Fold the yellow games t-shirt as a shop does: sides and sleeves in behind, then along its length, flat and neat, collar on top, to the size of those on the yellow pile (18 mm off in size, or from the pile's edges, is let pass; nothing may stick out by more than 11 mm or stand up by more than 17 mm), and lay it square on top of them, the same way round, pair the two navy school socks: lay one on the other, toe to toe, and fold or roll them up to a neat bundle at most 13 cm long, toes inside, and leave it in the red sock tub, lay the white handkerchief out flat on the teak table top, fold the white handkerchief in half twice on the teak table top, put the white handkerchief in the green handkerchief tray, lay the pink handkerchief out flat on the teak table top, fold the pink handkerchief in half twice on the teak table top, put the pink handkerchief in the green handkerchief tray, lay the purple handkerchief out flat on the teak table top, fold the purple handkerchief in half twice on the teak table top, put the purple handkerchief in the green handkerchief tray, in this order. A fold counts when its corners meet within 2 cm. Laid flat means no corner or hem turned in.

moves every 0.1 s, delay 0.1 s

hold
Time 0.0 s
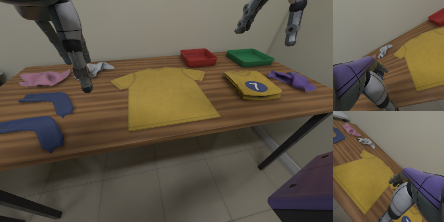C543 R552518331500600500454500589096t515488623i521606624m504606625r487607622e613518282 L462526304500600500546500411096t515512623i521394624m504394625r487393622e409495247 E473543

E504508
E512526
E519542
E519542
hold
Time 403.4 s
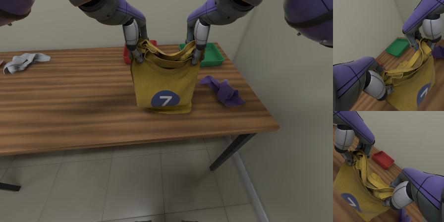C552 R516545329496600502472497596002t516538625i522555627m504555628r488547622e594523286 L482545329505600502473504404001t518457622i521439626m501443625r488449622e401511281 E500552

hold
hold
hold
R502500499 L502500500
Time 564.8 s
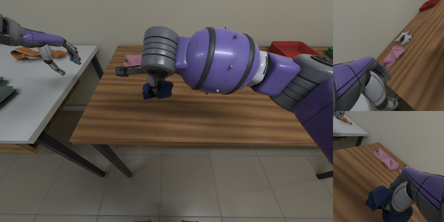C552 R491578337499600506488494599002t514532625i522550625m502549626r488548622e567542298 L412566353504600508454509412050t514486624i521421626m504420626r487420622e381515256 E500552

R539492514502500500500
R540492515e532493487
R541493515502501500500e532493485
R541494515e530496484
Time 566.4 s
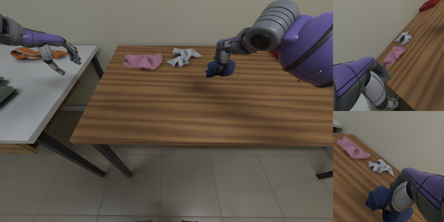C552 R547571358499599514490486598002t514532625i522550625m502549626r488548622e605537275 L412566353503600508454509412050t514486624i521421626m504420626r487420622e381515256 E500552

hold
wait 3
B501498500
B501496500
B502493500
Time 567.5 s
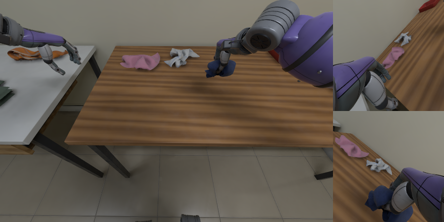C552 R547571358500599514490486598002t514532625i522550625m502549626r488548622e604537275 L412566353504600508454509412050t514486624i521421626m504420626r487420622e381515256 E500552

B505483500
B505481500
B506478499
B506476499
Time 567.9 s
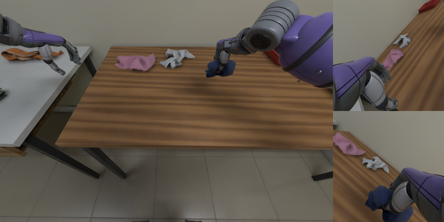C552 R547571358500599514490486598002t514532625i522550625m502549626r488548622e604537275 L412566353504600508454509412050t514486624i521421626m504420626r487420622e380515256 E500552

B507474500
B508473500
B508471500
B508469500
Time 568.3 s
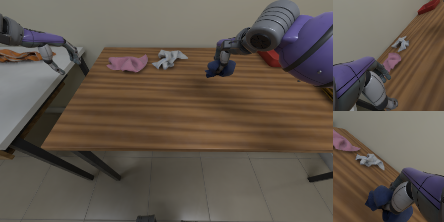C552 R547571358499599514490486598002t514532625i522550625m502549626r488548622e603537275 L412566353503600508454509412050t514486624i521421626m504420626r487420622e380515256 E500552

B509467500
B509466499
B509466499
B510464500
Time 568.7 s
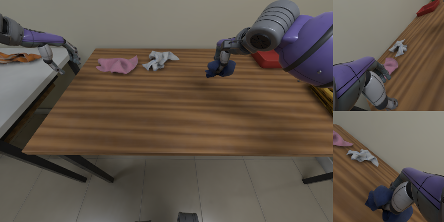C552 R547571358499599514490486598002t514532625i522550625m502549626r488548622e603537275 L412566353503600508454509412050t514486624i521421626m504420626r487420622e379515256 E500552

B511463500
B511462499
B511461499
B510460500
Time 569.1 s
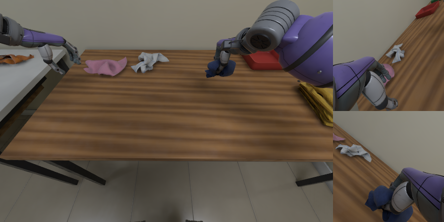C552 R547571358499599514490486598002t514532625i522550625m502549626r488548622e603537275 L412566353503600508454509412050t514486624i521421626m504420626r487420622e379515256 E500552

B511460500
B511460499
B511459499
B511459500
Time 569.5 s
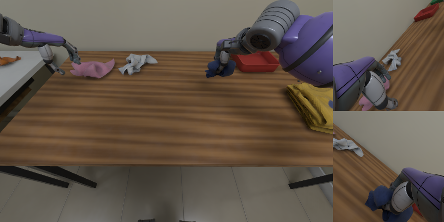C552 R547571358499599514490486598002t514532625i522550625m502549626r488548622e603537275 L412566353503600508454509412050t514486624i521421626m504420626r487420622e379515256 E500552

B512459500
B512458500
B511458499
B511459499
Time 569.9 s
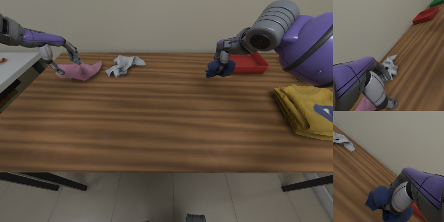C552 R547571358499599514490486598002t514532625i522550625m502549626r488548622e603537275 L412566353504600508454509412050t514486624i521421626m504420626r487420622e379515256 E500552

B511460499
B511461500
B511461500
B510462500
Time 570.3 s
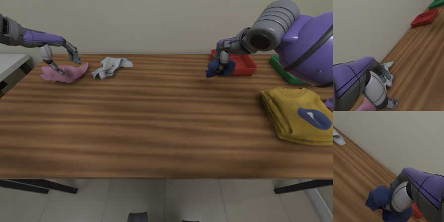C552 R547571358499599514490486598002t514532625i522550625m502549626r488548622e603537275 L412566353503600508454509412050t514486624i521421626m504420626r487420622e379515256 E500552

B510463499
B510464499
B510465500
B509467500
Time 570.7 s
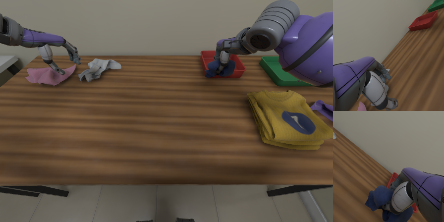C552 R547571358499599514490486598002t514532625i522550625m502549626r488548622e603537275 L412566353503600508454509412050t514486624i521421626m504420626r487420622e379515256 E500552

B509468500
B508469499
B508471500
B507474500
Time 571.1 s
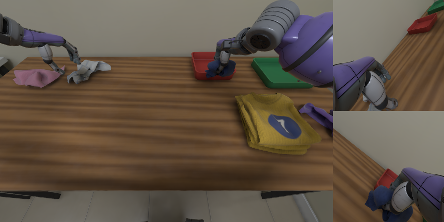C552 R547571358499599514490486598002t514532625i522550625m502549626r488548622e603537275 L412566353503600508454509412050t514486624i521421626m504420626r487420622e379515256 E500552

B507476500
B506477499
B506479500
B505481500
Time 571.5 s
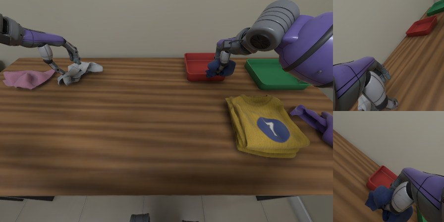C552 R547571358499599514490486598002t514532625i522550625m502549626r488548622e603537275 L412566353503600508454509412050t514486624i521421626m504420626r487420622e380515256 E500552

B505482500
B504485499
B504487500
B503489500
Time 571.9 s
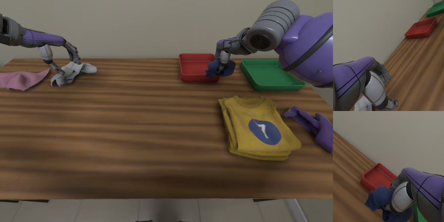C552 R547571358499599514490486598002t514532625i522550625m502549626r488548622e604537275 L412566353503600508454509412050t514486624i521421626m504420626r487420622e380515256 E500552

B502491500
B501494500
B501497500
hold
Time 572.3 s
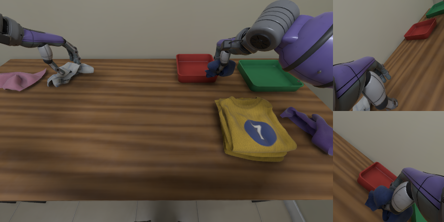C552 R547571358499599514490486598002t514532625i522550625m502549626r488548622e604537275 L412566353503600508454509412050t514486624i521421626m504420626r487420622e381515256 E500552

hold
hold
hold
R498500510501500500500
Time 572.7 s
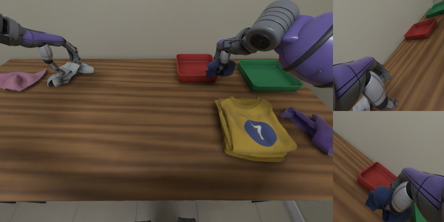C552 R547571358499599514490486598002t514532625i522550625m502549626r488548622e605537276 L412566353503600508454509412050t514486624i521421626m504420626r487420622e381515256 E500552

R496501520
R495502527502500500500
R495502530503501501500
R494504534503501501500
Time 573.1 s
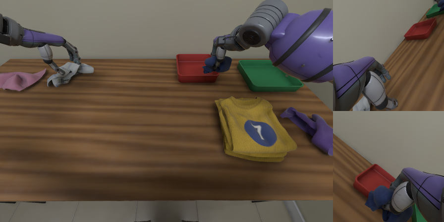C552 R545571367499599516490484598002t514532625i522550625m502549626r488548622e601538279 L412566353503600508454509412050t514486624i521421626m504420626r487420622e381515256 E500552

R493505536503500500500
R493507537504500500500e476501518
R493508537505501501500
R494510535505501501500
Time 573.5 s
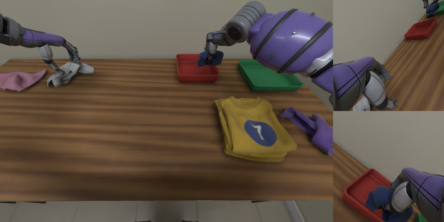C552 R543574382499598520491480598002t514532625i522550625m502549626r488548622e591539287 L412566353503600508454509412050t514486624i521421626m504420626r487420622e381515256 E500552

R494512533505501500500
R495513530505501500500
R495515528505501501500
R496517524
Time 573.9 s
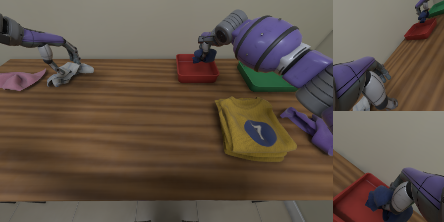C552 R540579396498597525492474596002t514532625i522550625m502549626r488548622e580541293 L412566353503600508454509412050t514486624i521421626m504420626r487420622e381515256 E500552

R496520520503501500500
R497523516
R498525513502501500500
R499524508
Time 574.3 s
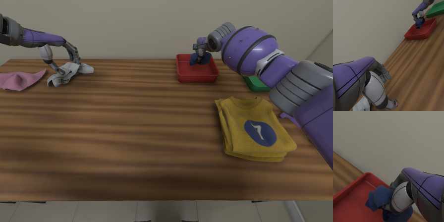C552 R539588404498596528493472596002t514532625i522550625m502549626r488548622e569544297 L412566353503600508454509412050t514486624i521421626m504420626r487420622e381515256 E500552

R499521504501501500500
R500519502
R500518501
R500515501
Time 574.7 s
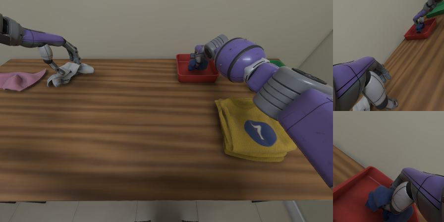C552 R538597406498596529494471596002t514532625i522550625m502549626r488548622e562548297 L412566353503600508454509412050t514486624i521421626m504420626r487420622e381515256 E500552

R500513501
R500512500
R500509500
Rt504525491i498488495m503494496r500503500
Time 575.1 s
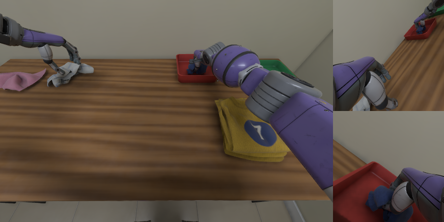C552 R538603406498596529494471595002t514532625i522550625m502549626r488548622e559550297 L412566353503600508454509412050t514486624i521421626m504420626r487420622e381515256 E500552

Rt502512497i499502499m502505499r499508500
Rt501502499i500512501m501511499r500511500
Rt501499500i500510499m501510499
Ri500508499m501507499r500507500
